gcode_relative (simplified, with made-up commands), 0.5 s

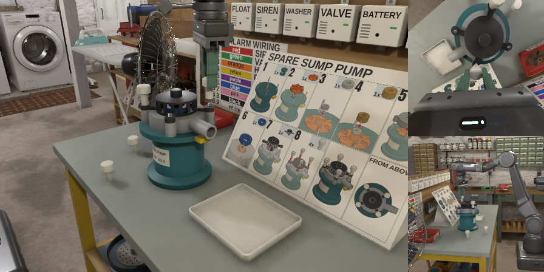R 576 -181 231, 0 0 -100, 42 91 0, 28. Base. Camera 156 -691 396, 57 72 -41, 78 -62 -1

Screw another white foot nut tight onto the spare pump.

G91 G1 X-0.2 Y-0.1 Z-16.8 A0.0 B0.0 C0.0 S0.2
